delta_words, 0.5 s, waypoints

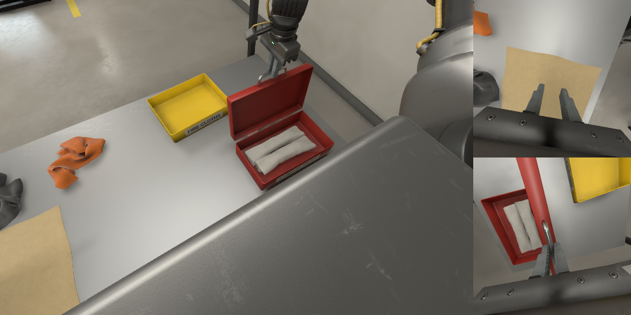R 110 447 547, -4 100 6, -50 -7 86, 10. L -591 568 32, 12 99 8, 51 1 -86, 31. Base. Head -31 61. Camera 742, 0 87 48, 100 0 0

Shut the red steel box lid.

R right 36 down 1 near 61 tipnear 4 tipright 2 close 3 L right 0 B500500500
